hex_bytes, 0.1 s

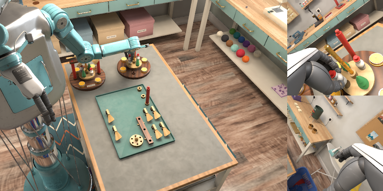R -266 593 500, 0 100 0, 71 0 -71, 96, tips 15 -12 123, 21 106 124, 4 106 125. L -37 1108 1361, 9 99 5, 51 0 -86, 17, tips 15 -31 124, 24 -63 125, 6 -64 125. Base. Camera 1208, 3 73 68, 100 -4 0

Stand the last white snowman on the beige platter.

8008008008008008000008008008008008008008008008007F3803860800800800FA0800800800800800800800800800800800800
